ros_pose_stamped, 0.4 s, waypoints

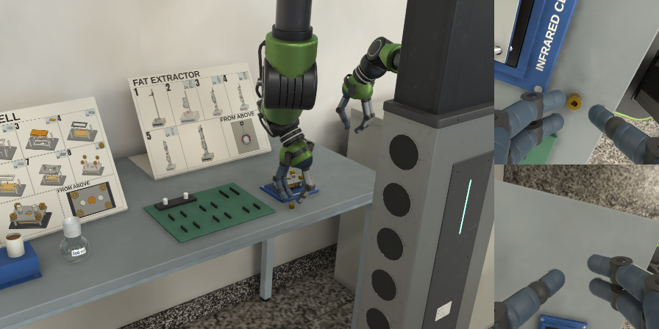R 389 -290 142, 0 0 -100, -95 -32 0, 20, tips 0 -19 146, 12 18 146, -12 18 146. L 288 14 37, 0 0 -100, -96 -28 0, 20, tips 0 19 146, 12 -18 147, -12 -18 146. Base. Camera -678 854 681, 75 -53 -40, -57 -82 2
right_pose: {position: {x: 0.3891, y: -0.2896, z: 0.1421}, orientation: {x: 0.813, y: -0.583, z: 0.000, w: 0.002}}
right_gripper: {position: 0.0197}
right_thumb: {thumb_x: 0.0000, thumb_y: -0.0190, thumb_z: 0.1455}
right_index: {index_x: 0.0115, index_y: 0.0179, index_z: 0.1464}
right_middle: {middle_x: -0.0115, middle_y: 0.0178, middle_z: 0.1463}
left_pose: {position: {x: 0.2879, y: 0.0142, z: 0.0373}, orientation: {x: 0.799, y: -0.601, z: 0.001, w: 0.001}}
left_gripper: {position: 0.0201}
left_thumb: {thumb_x: 0.0000, thumb_y: 0.0191, thumb_z: 0.1457}
left_index: {index_x: 0.0115, index_y: -0.0181, index_z: 0.1467}
left_middle: {middle_x: -0.0115, middle_y: -0.0181, middle_z: 0.1464}
base: {forward: 0.0000, left: 0.0000, turn_left: 0.000}

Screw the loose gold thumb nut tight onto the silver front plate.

right_pose: {position: {x: 0.3890, y: -0.2895, z: 0.1422}, orientation: {x: 0.813, y: -0.583, z: 0.000, w: 0.003}}
right_gripper: {position: 0.0205}
right_thumb: {thumb_x: 0.0000, thumb_y: -0.0191, thumb_z: 0.1455}
right_index: {index_x: 0.0115, index_y: 0.0186, index_z: 0.1469}
right_middle: {middle_x: -0.0115, middle_y: 0.0179, middle_z: 0.1463}
left_pose: {position: {x: 0.2874, y: 0.0139, z: 0.0207}, orientation: {x: 0.799, y: -0.601, z: 0.001, w: 0.001}}
left_gripper: {position: 0.0151}
left_thumb: {thumb_x: 0.0000, thumb_y: 0.0152, thumb_z: 0.1442}
left_index: {index_x: 0.0115, index_y: -0.0156, index_z: 0.1462}
left_middle: {middle_x: -0.0115, middle_y: -0.0161, middle_z: 0.1460}
